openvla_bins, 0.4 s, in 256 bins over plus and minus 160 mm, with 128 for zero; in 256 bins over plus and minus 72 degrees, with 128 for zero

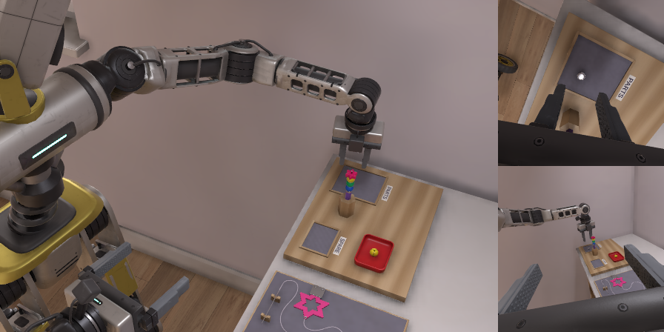R -148 156 951, 60 -48 64, 80 37 -47, 110. L 249 -13 1492, 2 66 75, 98 15 -16, 42. Base. Camera 1118, 0 -73 -68

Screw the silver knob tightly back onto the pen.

128 128 128 128 128 128 255 129 144 150 119 111 114 97 128 128 128
